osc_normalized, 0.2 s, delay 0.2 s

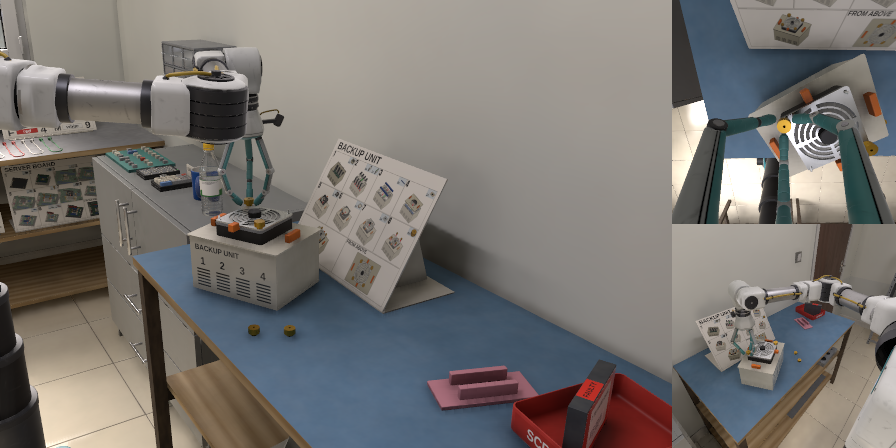R 566 -69 1000, 0 0 -100, -51 -86 0, 28, tips 0 -21 199, 18 10 199, -18 10 199. Base. Camera -37 -1368 1463, 51 79 -35, 84 -54 1

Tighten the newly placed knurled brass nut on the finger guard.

[0.000, 0.000, 0.000, 0.000, 0.000, 0.000, 0.78, 0.000, 0.013, 0.000, -0.013, -0.007, 0.000, 0.013, -0.006, 0.000, 0.000, 0.000, 0.000]
